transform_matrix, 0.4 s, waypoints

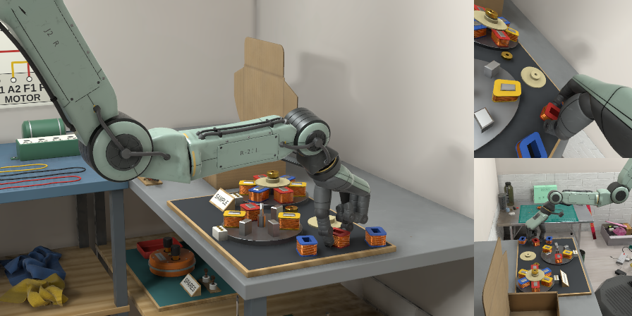R 698 -137 31, 0 0 -100, 100 2 0, 14, tips 20 34 148, 20 81 150, 8 52 83, -13 48 73. Camera -393 -1033 550, 66 71 -25, 73 -68 0
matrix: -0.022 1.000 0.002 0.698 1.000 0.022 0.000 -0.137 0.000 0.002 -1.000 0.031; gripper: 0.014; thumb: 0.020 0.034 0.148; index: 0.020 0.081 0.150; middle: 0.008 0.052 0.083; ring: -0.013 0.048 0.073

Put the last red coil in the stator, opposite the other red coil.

matrix: 0.103 0.995 0.004 0.674 0.995 -0.103 0.001 -0.104 0.001 0.004 -1.000 0.062; gripper: 0.000; thumb: 0.021 0.048 0.144; index: 0.023 0.064 0.146; middle: 0.008 0.052 0.078; ring: -0.013 0.050 0.069
